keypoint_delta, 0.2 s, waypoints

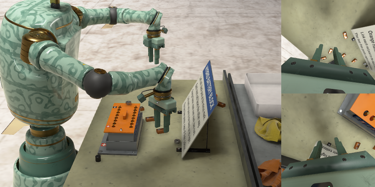R 67 748 1495, -1 100 0, -60 -1 80, 42. L 52 661 2037, 0 100 0, 59 0 -81, 35. Base. Camera 875, -1 38 93, 100 2 0

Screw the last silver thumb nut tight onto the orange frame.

R525528536487499491515500506 L500500500500500500500500500 B500500500
